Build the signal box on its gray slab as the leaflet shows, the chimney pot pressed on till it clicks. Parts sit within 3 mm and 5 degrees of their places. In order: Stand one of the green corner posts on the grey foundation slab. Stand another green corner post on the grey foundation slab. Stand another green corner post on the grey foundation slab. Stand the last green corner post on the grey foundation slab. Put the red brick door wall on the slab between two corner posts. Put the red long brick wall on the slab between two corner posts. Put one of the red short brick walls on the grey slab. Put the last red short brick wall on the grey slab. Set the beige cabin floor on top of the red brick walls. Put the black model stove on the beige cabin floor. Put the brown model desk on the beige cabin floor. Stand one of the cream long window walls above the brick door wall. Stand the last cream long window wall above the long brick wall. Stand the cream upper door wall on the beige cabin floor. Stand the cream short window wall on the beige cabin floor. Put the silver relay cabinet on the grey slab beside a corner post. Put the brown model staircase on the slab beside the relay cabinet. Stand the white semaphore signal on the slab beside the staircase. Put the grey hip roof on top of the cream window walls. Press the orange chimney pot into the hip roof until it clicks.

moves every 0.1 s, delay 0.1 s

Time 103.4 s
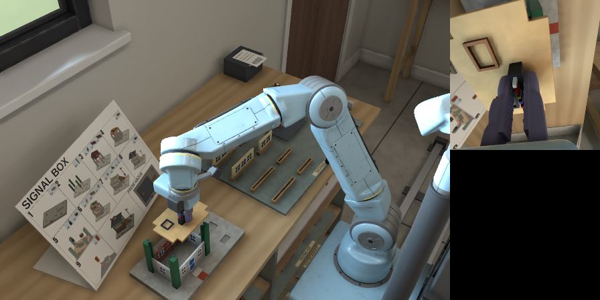C542 R477723426501600501580500440011e550660459

R499512499
hold
hold
hold
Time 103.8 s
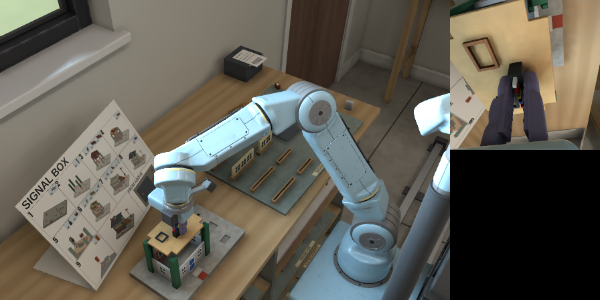C542 R476727426500600501580500440011e549660459

hold
R500501500
R500502500
R500504500
R500504500
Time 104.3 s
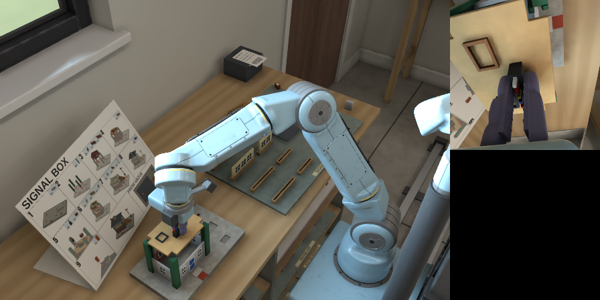C542 R476728426500600501580500440011e549660459

R500504500
R500504500
R500504500
R500504500
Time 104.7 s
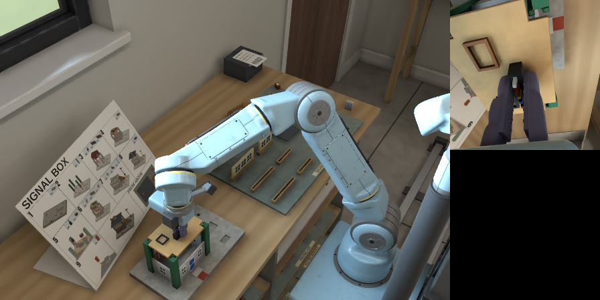C542 R476730426500600501580500440011e548661459

R500503500
hold
hold
hold
R500508500
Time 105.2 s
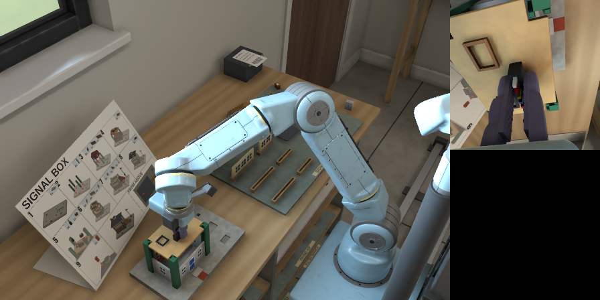C542 R476731426500600501580500440011e548661459

R500516500
R500521500e492506506
R500522500
R500521501
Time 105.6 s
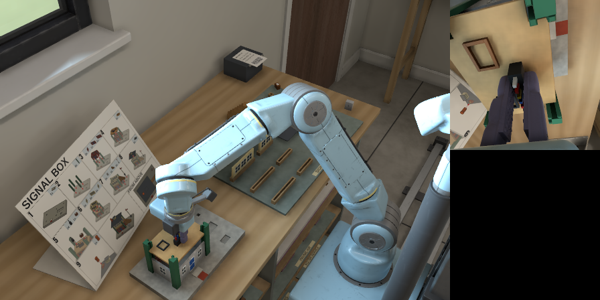C542 R476737425501600501580500440011e546662460

R500516500
R500511500
R500507500
hold
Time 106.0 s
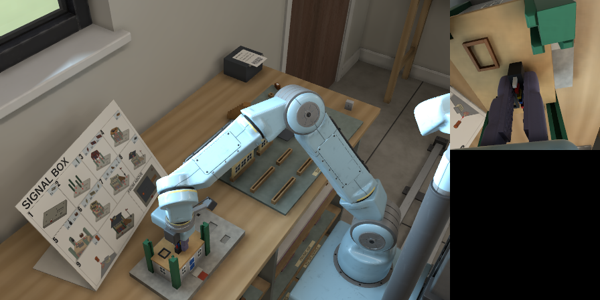C542 R476744426501600501580500440011e543664462

hold
R500501500
hold
R500501500500500500510
R500501500500500500509
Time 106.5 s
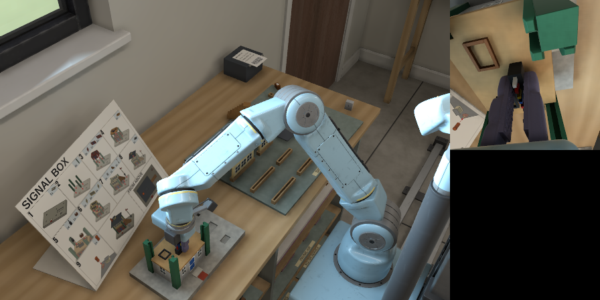C542 R477745426501600501580500440012e543664462

hold
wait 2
R501499500
R501499499
hold
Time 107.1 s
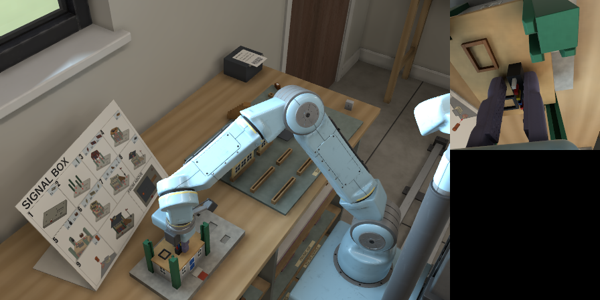C542 R477745426501600501580500440020e543664462

hold
hold
R501491500
R501480500
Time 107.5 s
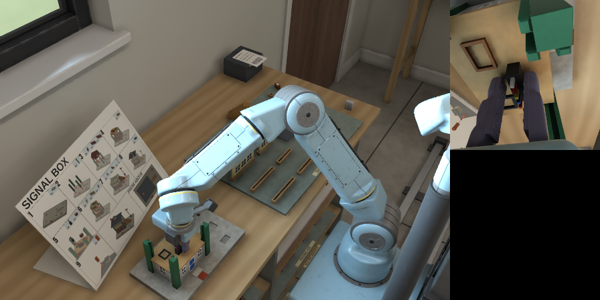C542 R477743425501600501580500440020e544664461

R502471501
R504466504500501500500
R515464514500504500500
R527468523500508500500
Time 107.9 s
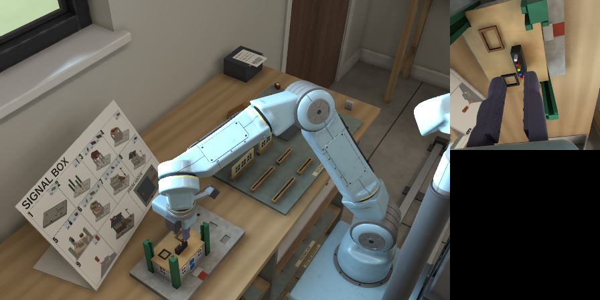C542 R480729428500600501579500438020e552659460

R535481530500510500500
R539495533500511500504
R540504536500512499500
R541507536500512499500
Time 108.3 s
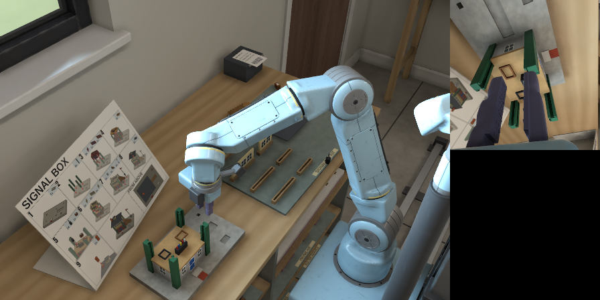C542 R497725442500600501567500426024e572650458

R540509535500511500500
R541509535500511500500
R540508535500512500500
R539508535501512499500
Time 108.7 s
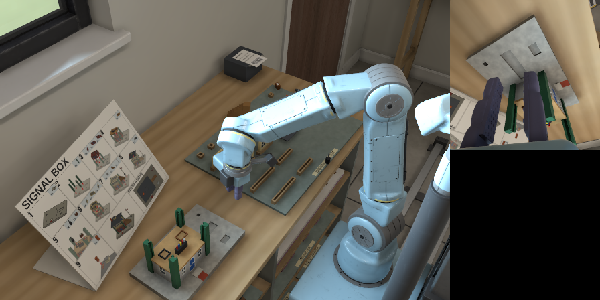C542 R514729457500600500553500415024e589646449

R541509536501512499500
R540509535500511500500
R540508535500511500500
R541508536500511500500
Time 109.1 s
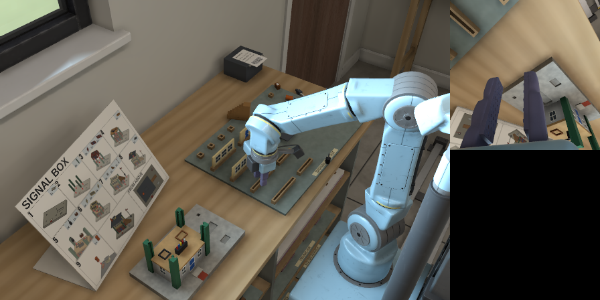C542 R533733472500600500537500407024e597645440

R540509535500511499500
R540509536501512499500
R540509536501512500500
R540509535500511500500
